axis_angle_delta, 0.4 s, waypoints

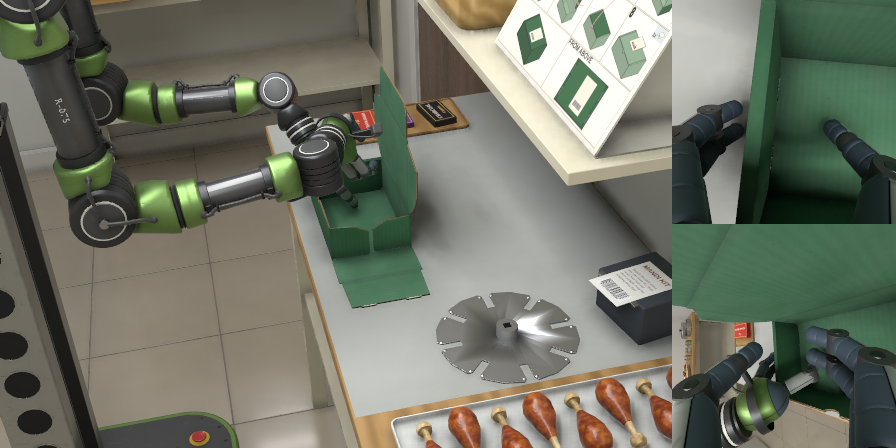R 560 -3 160, 49 62 -61, 2 -71 -70, 40, tips 0 -29 146, 12 28 147, -12 28 146. L 540 101 26, 48 6 -87, 2 -100 -6, 76, tips 0 47 146, 12 -46 147, -12 -45 146. Base. Camera 288 -1529 996, 11 84 -54, 98 -18 -7

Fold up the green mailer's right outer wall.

right position: -1.6 -10.5 -2.3; rotation: -0.90 0.20 0.40 16.4; gripper: 4.1; thumb: 0.0 0.0 0.0; index: 0.0 0.0 0.0; middle: 0.0 0.0 0.0
left position: 0.5 -0.5 -0.9; rotation: 0.23 0.96 0.15 3.8; gripper: 7.5; thumb: 0.0 0.0 -0.1; index: 0.0 0.0 0.0; middle: 0.0 0.0 0.0
base: 0.1 0.0 0.0
